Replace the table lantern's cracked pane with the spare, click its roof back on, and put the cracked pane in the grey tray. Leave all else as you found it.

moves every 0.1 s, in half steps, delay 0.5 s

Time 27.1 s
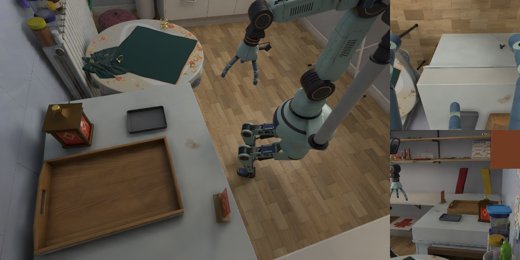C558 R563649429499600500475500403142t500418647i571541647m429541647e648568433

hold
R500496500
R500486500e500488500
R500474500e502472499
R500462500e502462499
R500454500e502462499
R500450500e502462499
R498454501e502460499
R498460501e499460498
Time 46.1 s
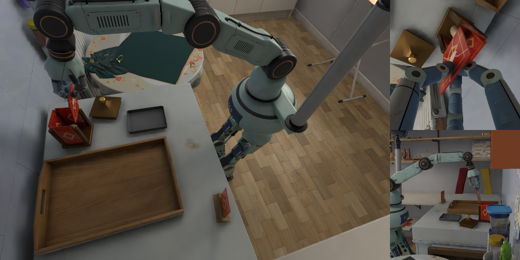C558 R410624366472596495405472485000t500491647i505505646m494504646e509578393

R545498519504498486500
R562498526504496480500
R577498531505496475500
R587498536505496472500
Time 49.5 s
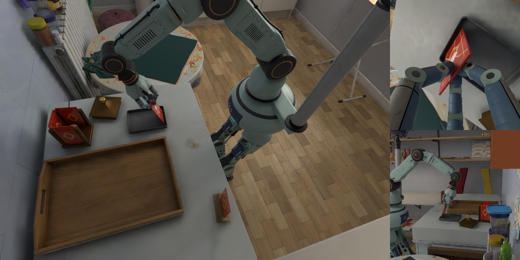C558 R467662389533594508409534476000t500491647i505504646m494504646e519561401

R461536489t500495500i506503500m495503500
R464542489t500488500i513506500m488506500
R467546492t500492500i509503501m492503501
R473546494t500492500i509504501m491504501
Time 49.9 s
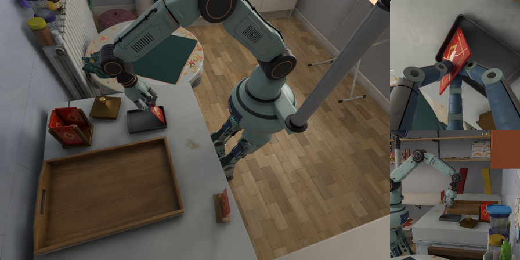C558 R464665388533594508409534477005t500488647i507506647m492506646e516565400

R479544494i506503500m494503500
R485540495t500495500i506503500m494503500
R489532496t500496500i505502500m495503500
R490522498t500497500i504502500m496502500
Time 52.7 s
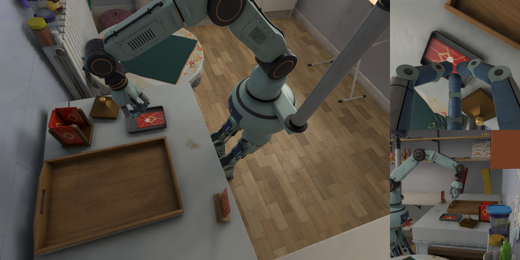C558 R461649367522597505405523481002t500490642i507504641m493504641e522560393

R574498427498502504500
R573498428498502504500
R574500430497502505500
R574500430498502507500
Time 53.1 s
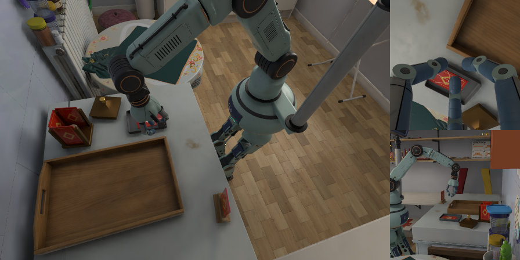C558 R480649349517599504403517483023t500480647i517510646m483510646e536550387

R574498430500504506500
R576498429498504504500
R574500430497502505500
R574500430497502505500
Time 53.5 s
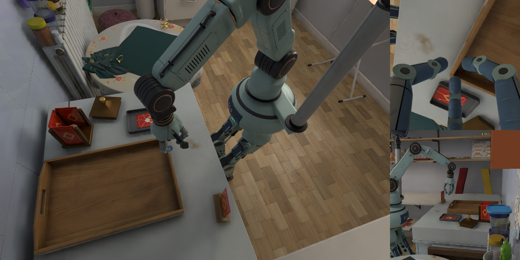C558 R494649335513599503402513484024t500480647i517510646m483510646e543547384

R574500430497502505500
R574500427498502507500
R573500428498502507500
R568500435498502504500
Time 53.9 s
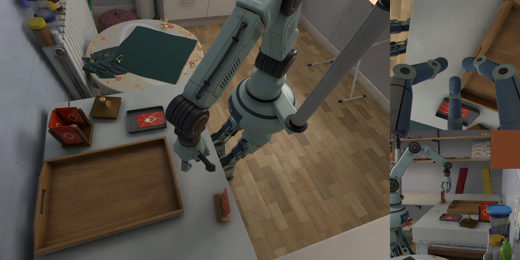C558 R513649318507600502401508486024t500480647i517510646m483510646e553545377

R558500447498502504500
R539500463
R524500476498502501500
R512500487
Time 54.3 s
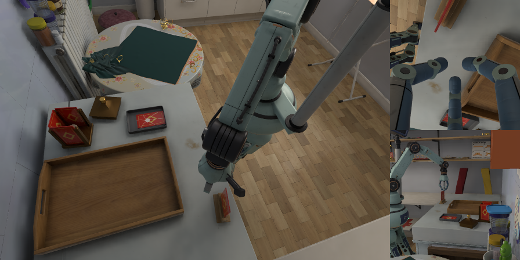C558 R527649304503600500401503488024t500480647i517510646m483510646e558545373

hold
hold
hold
R497512500t500503499i498499499m503498499
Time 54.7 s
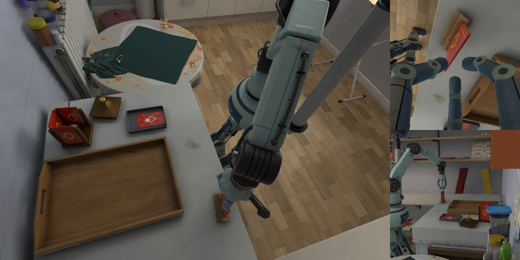C558 R538649294500600500401500489024t500480647i517510646m483510646e563547367

R493526498t500508497i491495496m509495496
R493536498t500503499i497498499m503498499
R496538498t500506498i492496497m507496497
R498534501t500501502i500500503m500500503
R498528501m500500502
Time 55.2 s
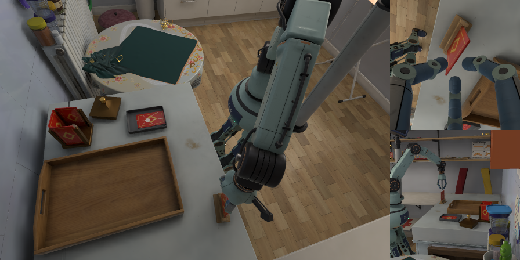C558 R539649293500600500401500490024t500480647i517510646m483510646e564548366

R500516500t500502501i500500502m500500502
R500506500t500504500i496498500m503498500
Rt500505500m504498500
Rt500499500i496497500m504498500
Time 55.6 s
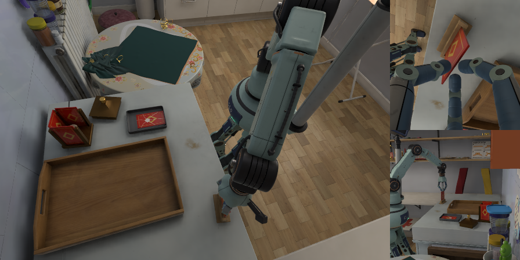C558 R537657292500600500401500490009t500487645i511506644m490506644e562551362

Rt500499500i495497500m499500500
hold
Rt500505498i495497497m505497497
R500498500t500511495i489493492m513492493
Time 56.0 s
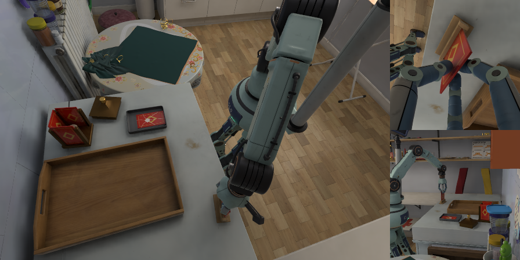C558 R537660292500600500401500490007t500489647i510506647m490506647e562551361

R500492500t500517491i483489486m520488487
R500482500i482489486m519489487
R500472500t500516491i482489486
R500460500m518489487
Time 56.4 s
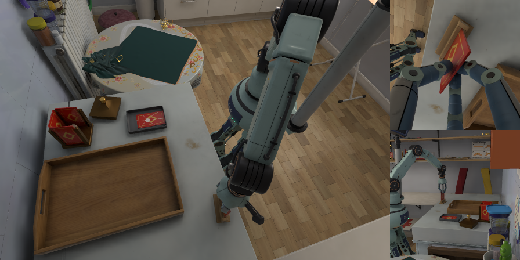C558 R537660292500600500401500490005t500488647i506504647m490506647e562551362

R500454500
R500460500
R500472500
R499486498
